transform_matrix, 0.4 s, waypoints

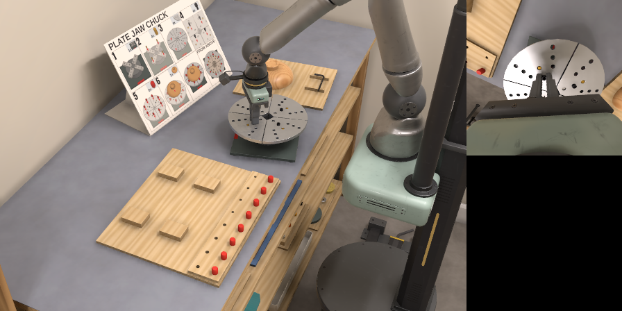R 422 148 99, 0 0 -100, 63 -78 0, 8. Base. Camera -141 1509 1205, 32 -69 -65, -91 -42 0
matrix: 0.780 0.626 0.001 0.422 0.626 -0.780 -0.003 0.148 -0.001 0.003 -1.000 0.099; gripper: 0.008
base: 0.000 0.000 0.000

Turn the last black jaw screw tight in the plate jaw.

matrix: 0.680 0.733 0.001 0.421 0.733 -0.680 -0.003 0.149 -0.002 0.003 -1.000 0.099; gripper: 0.023
